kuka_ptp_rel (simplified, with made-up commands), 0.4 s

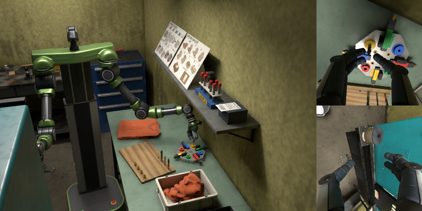R joints 10 42 73 0 -113 -5, 777 -341 251, 67 -7 -74, 74 -7 67, 70, tips 0 -44 146, 12 43 147, -12 43 147. L joints 61 31 72 29 -77 126, 419 737 109, -4 4 -100, 99 15 -4, 17, tips 0 18 145, 12 -17 146, -12 -16 147. Torso joints 680. Base. Camera 2133 -184 1386, -83 31 -46, 36 93 -1

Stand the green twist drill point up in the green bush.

R: PTP_REL {A1 0.00, A2 0.03, A3 -0.06, A4 0.00, A5 0.02, A6 0.00}
R: GRIP(70.3)
L: PTP_REL {A1 -4.90, A2 -6.61, A3 16.94, A4 0.95, A5 -9.85, A6 4.32}
